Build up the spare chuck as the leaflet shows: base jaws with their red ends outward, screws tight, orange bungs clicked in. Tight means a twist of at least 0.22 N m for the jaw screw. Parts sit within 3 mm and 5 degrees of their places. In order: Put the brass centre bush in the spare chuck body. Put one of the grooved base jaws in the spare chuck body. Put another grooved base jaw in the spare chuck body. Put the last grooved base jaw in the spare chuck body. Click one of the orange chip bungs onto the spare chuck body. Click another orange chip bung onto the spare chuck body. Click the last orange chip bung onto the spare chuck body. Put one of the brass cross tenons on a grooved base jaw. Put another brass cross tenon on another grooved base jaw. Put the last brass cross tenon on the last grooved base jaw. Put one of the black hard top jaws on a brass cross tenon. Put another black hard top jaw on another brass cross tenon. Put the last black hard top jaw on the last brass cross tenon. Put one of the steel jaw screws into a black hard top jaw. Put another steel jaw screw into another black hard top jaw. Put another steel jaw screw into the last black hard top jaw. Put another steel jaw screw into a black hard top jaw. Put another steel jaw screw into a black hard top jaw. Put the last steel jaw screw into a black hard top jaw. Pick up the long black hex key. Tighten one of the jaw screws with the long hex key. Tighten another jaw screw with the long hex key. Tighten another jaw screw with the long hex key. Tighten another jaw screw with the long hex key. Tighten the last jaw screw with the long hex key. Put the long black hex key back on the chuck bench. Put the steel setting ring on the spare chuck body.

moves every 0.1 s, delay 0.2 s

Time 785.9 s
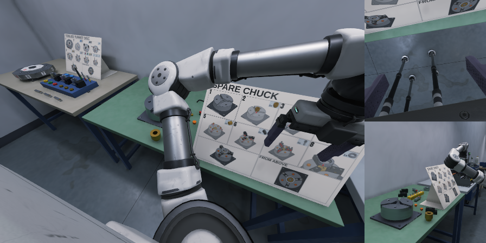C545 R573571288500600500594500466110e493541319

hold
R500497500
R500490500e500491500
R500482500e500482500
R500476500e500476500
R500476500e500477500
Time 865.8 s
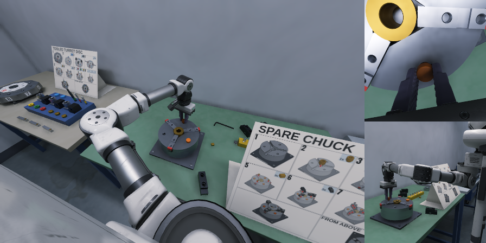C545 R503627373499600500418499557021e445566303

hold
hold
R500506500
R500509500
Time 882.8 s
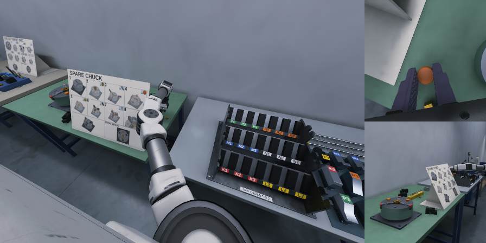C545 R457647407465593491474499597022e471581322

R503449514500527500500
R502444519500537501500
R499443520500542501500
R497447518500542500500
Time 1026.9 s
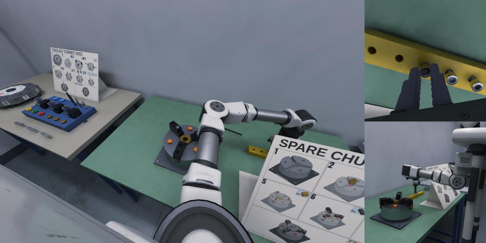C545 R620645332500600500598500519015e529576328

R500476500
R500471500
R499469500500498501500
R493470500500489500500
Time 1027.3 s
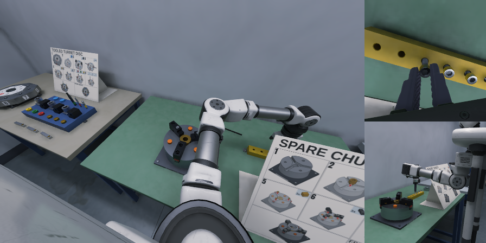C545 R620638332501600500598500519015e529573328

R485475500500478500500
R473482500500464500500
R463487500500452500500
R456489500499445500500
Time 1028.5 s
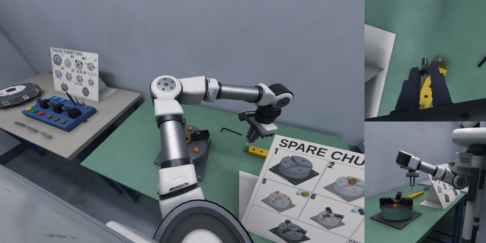C545 R577616332500600500466500594015e486552323

R440488497499442500500e445502471
R440488497499442501500e448499467
R441489497500442501500e452493461
R442490497500442501500e455499461
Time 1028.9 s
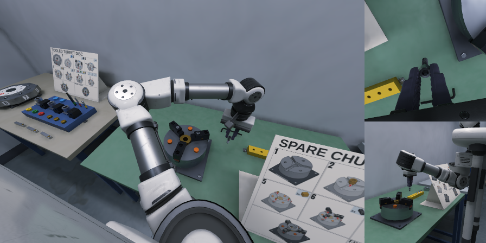C545 R552610330501600500408500540015e463552312

R444491497500442500500e458502459
R446492497499442500500e464494455
R449493496499443500500e470490453
R452495495500443501500e473500458
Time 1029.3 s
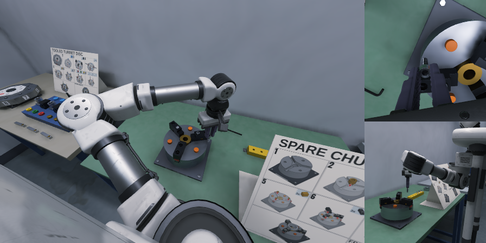C545 R528606329500600501409500459015e443552296

R456497494500444501500e478500461
R464502495500449500500e484495464
R472505496500458500500
R483508497500474500500
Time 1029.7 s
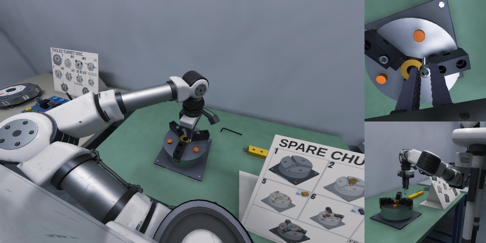C545 R508604327500600500467500406015e432550277

R492509499499488500500
R498507500499496501500
hold
hold
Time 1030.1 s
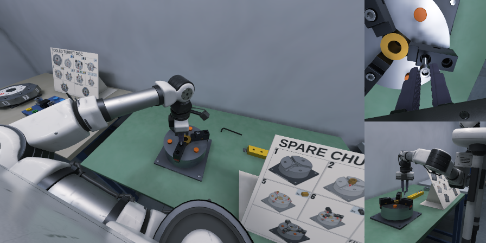C545 R500607325500600500508500400015e429548268

hold
R500501500
R500502499
R500505499
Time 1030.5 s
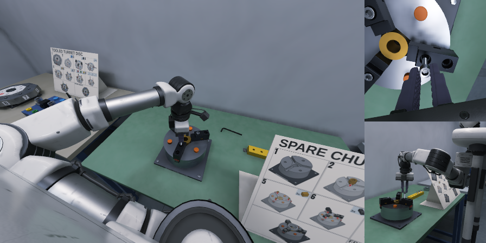C545 R500608325499600499510499400015e430548269

R500507499
R500509500
R500508500
R500505500
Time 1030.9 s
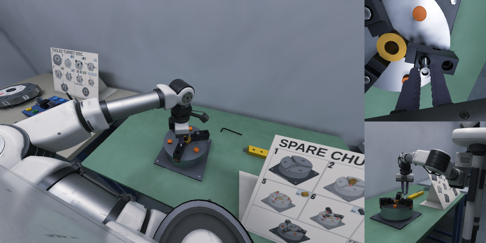C545 R500610325499600499509499400015e429548269

hold
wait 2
R500504500
R500509500
R500513500
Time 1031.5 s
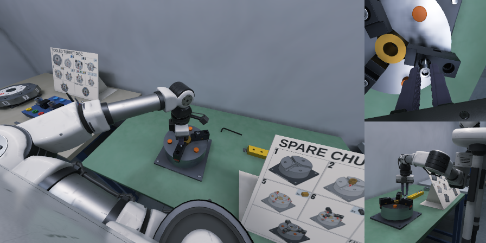C545 R500612325499600499509499400015e429549269

R500514501501500499500
R500512500
R500508500
hold
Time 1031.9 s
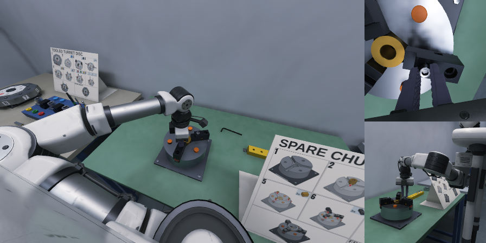C545 R500617325500600499509499400015e429551270

hold
R500503499500516501500
R500503499500533501500e497515505
R500503499500547501500
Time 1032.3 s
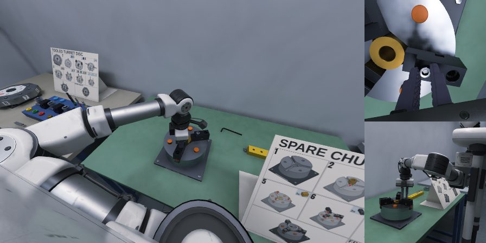C545 R500618325500600500509500400015e428552270

R500503499500555500500
R500503499500559500500
R500503499500559500500
R500503499500559500500
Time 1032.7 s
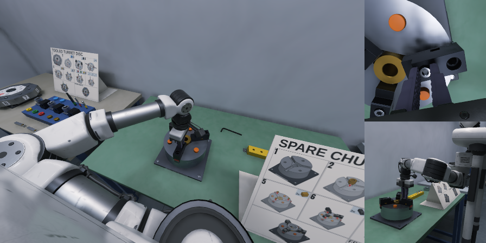C545 R500618325499600501452500412015e427558271

R500503499499559501500e496522504
R500503499499560501500
R500503499500560500500
R499502500500559500500
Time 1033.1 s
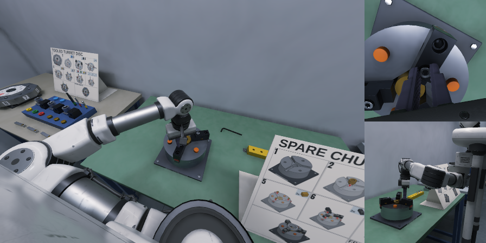C545 R500618325500600502403500476015e426566273

R499502500500559501500
R499502500500559501500
R500502500500559501500e500499500
R500502500500559501500
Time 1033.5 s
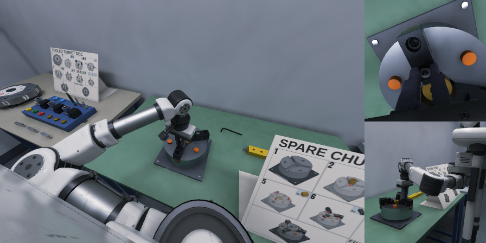C545 R500618325501600502417500556015e425573274

R499502500500560501500
R499502500500560501500e499503500
R500502500500559501500e499495499
R500502500500559501500
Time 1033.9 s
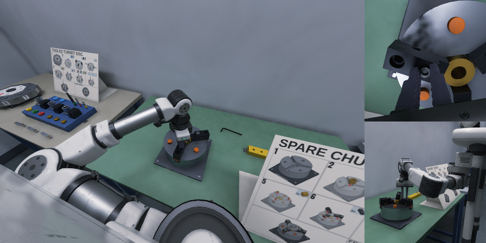C545 R500618325501600501486500599015e425575274

R500502500500559500500e500504501
R500502500500559500500e499496498
R500502500500559500500
R500502500500560500500e500502501
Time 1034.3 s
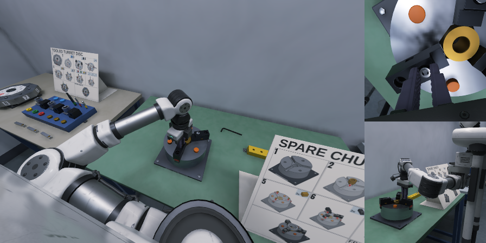C545 R500618325501600500564499577015e425574275

R500502500500560500500e500495499
R500502500500559500500
R500502500500558500500
R500502500500552500500e502509504
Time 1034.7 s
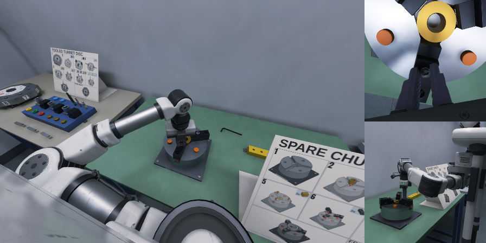C545 R500619325501600499600499503015e425573275

R500502500500543500500
R500502500500526500500
R500502500500511500500
hold
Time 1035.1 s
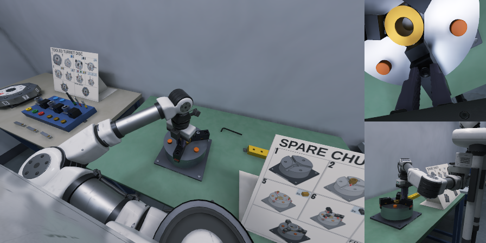C545 R500618325500600499577500437015e426575276

hold
R500499500
R500498500
R500497500
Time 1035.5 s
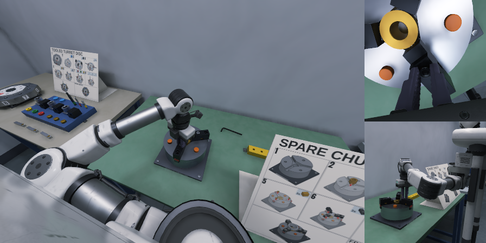C545 R500618325500600500571500430015e426576276

hold
hold
R500497500500500500515
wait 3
R500501500
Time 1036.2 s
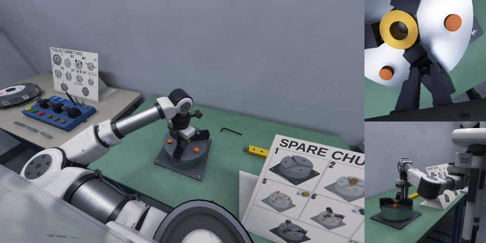C545 R500618325500600500571500429022e426575276

hold
hold
hold
R501494500
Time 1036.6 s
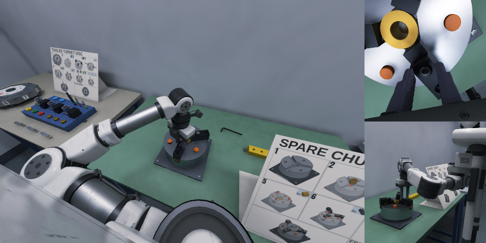C545 R500617325500600499571500429030e426575276

R505488500
R518485500
R534487500500500500522
R551493501500499500500
R563500502
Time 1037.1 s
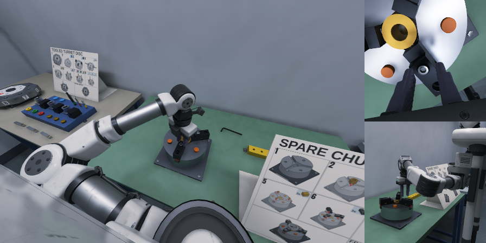C545 R503613325500600500571500430030e427572279

R570505502500499500500
R571508501500498500500
R570509501500498499500
R570510502
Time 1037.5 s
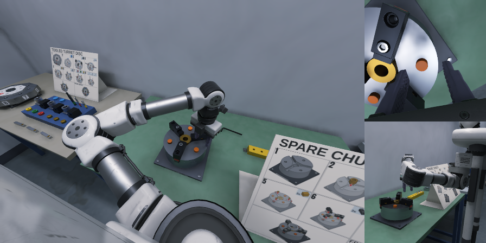C545 R527612326499600499572500430052e442566299

R569511502501498499500
R570513502
R569514502500498499500
R570514502500498499500
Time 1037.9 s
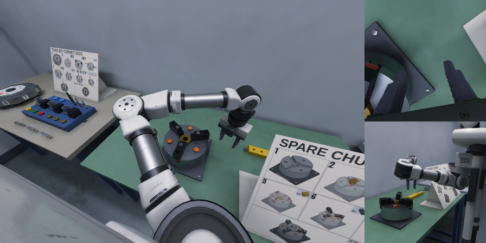C545 R556616327500600499574500432052e466564318

R569514502
R570514502501499499500
R570514502501498499500
R569513503
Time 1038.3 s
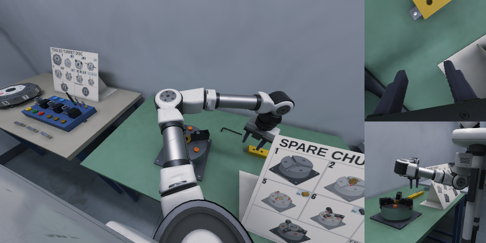C545 R585622327499600499575500434052e494565328

R568512503500498499500
R565511503
R552509502501499499500
R536505502
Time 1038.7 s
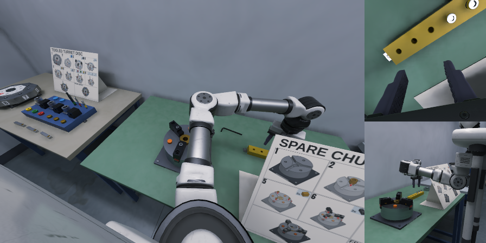C545 R613627328500600499577500436052e522568328

R518502502
hold
hold
hold
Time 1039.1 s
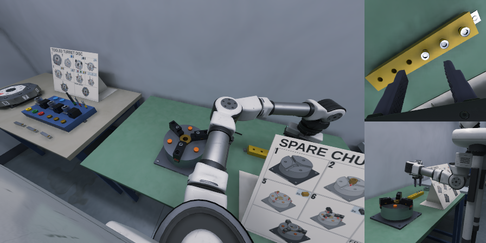C545 R629630329500600500577500437052e538570325

R500507501500499500480
R500515501
R500523501
R500526500
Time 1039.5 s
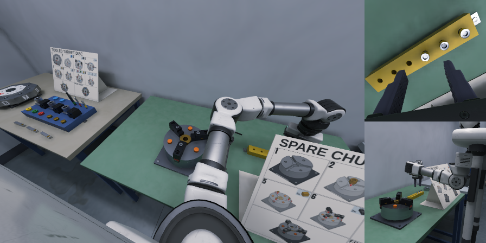C545 R629631329500600500578500437052e538571325

R500525500
R500520500
R500513500
R500508500
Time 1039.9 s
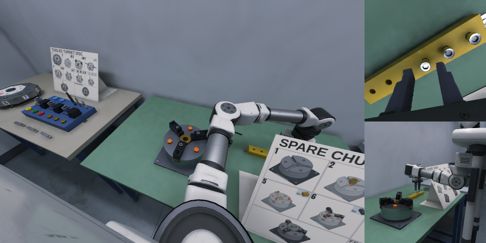C545 R629641329500600500578500437032e538576325

R500504500
hold
hold
R500500500500500500468
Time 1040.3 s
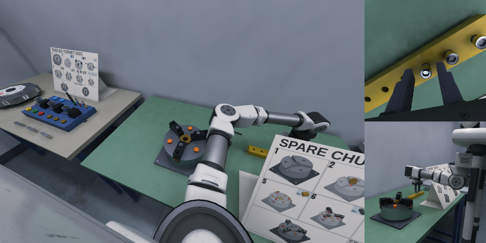C545 R629645329500600500578500437032e538578325

hold
hold
hold
hold
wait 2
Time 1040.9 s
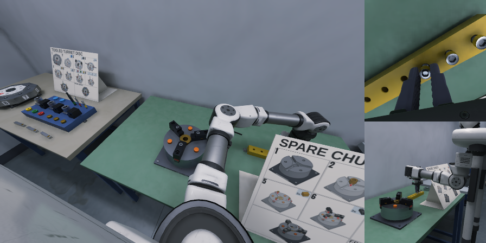C545 R629645329500600500578500437015e538578325

hold
R500496500
R500492500
R499484500
R499477500
R500470500
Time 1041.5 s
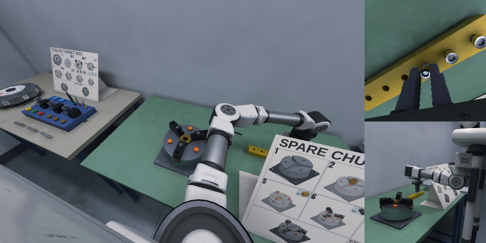C545 R629643329500600500578500437015e538577325

R498467500500499500500
R489469502500491500500
R477471506500479500500
R460475511499464500500
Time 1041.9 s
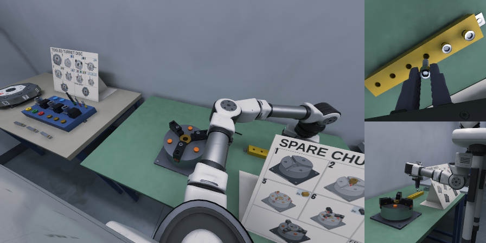C545 R629632329501600500578500438015e538571325

R447478514499452500500
R441481515499445501500
R441482515499443501500
R443483514499442500500
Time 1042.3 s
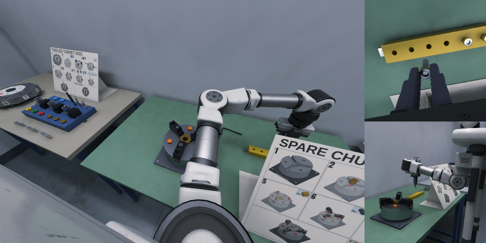C545 R614621333501600501598499479015e523564328

R444485514500442500500
R446486513499443501500
R448487513499443500500
R449488513500442500500e455491488
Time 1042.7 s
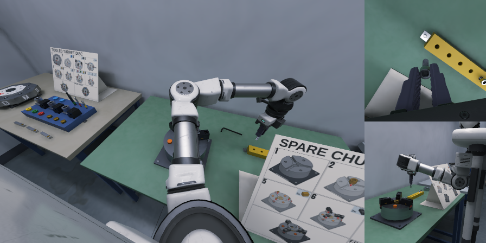C545 R591614339501600501582499558015e500556326

R450489512500442500500e457497488
R452490511499443500500e460494485
R453491511499443500500e462498484
R454491511500443501500e463500483
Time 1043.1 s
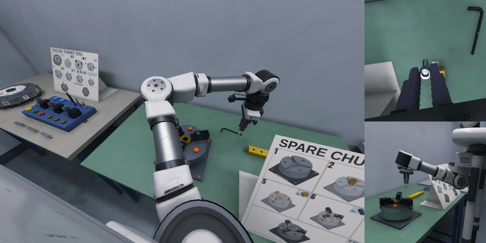C545 R569610344500600500513499599015e481552321

R454493510500443501500
R456493510500442501500e469499482
R457494510499442500500e470501482
R457496510499443500500e472496479
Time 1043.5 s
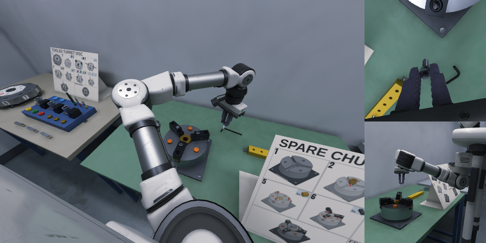C545 R550606348500600500437500578015e466550313

R457496509500443500500e473501480
R458497508500443500500e475502480
R459498508500443500500e479496479
R459498509500443501500e480500481
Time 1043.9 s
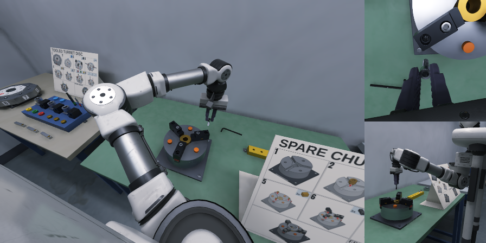C545 R532604352500600500400501507015e454550305

R459499508500442501500e481503482
R459500508500442500500e483498480
R459501508500443500500e485494479
R459501508500443500500e484503482
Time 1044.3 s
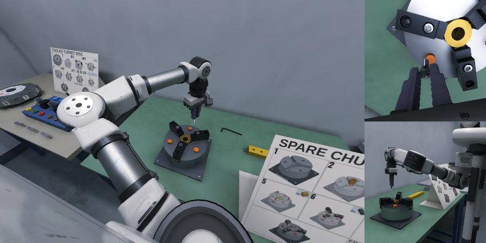C545 R515603355500600500427500431015e445551297

R459502508500444500500e486504484
R463505507500450500500
R470508505500459500500
R482510503500474500500
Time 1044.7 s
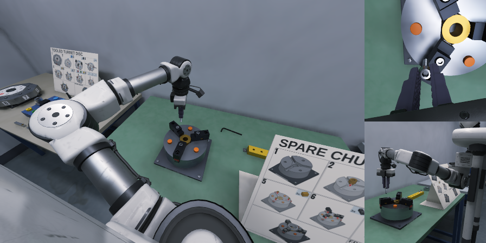C545 R498604358501600500500500400015e439551289

R491509502500487500500
R498506501
R500502500
hold
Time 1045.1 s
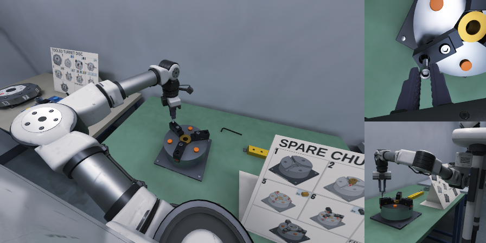C545 R489607360501600500541500409015e437550285

hold
R500501500
R500503500
R500505500
R500507501
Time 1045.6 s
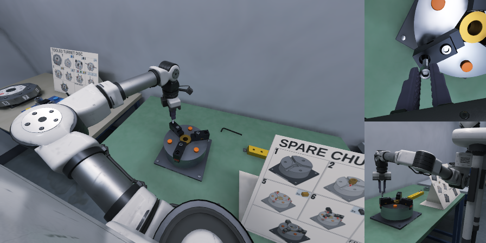C545 R489608360501600500541500409015e436550285

R500509501
R499509500
R500506500
R500502500
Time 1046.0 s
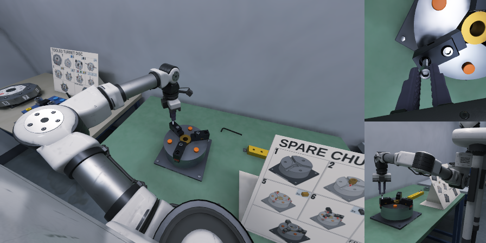C545 R489611360501600500541500409015e436551285

hold
hold
R500504500
R500508500
R500513500
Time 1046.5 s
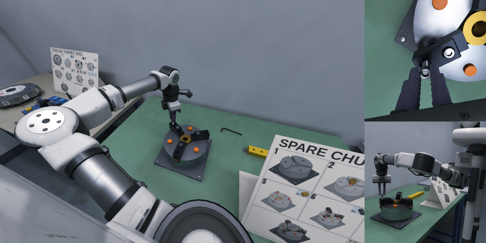C545 R489612360501600500541500409015e436552285

R500515500
R500512500
R500507500
R500503500
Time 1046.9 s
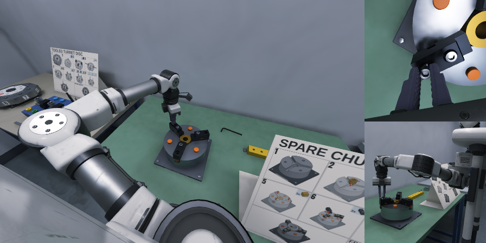C545 R489617360501600500541500409015e435554286

hold
hold
R500502500500516501500
R499502499500534501500
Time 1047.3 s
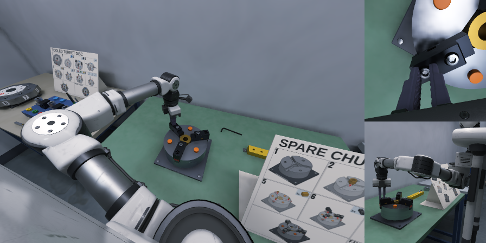C545 R489618360501600500541500409013e435555286

R499502500500548501500
R499502500500554500500e496516502
R499502500500558501500
R499502500500559501500
